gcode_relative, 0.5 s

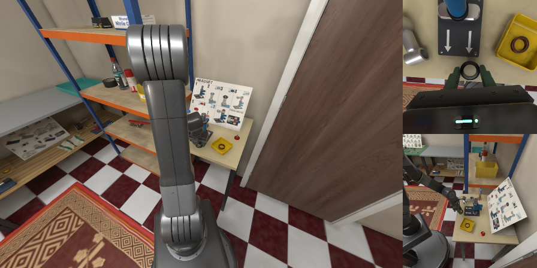R 461 -156 47, 26 -16 -95, -54 -84 -1, 45. Base. Camera -80 -29 624, 72 -19 -67, -25 -97 0

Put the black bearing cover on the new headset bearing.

G91 G1 X43.0 Y-21.5 Z98.5 A-0.2 B0.5 C6.0 S34.8
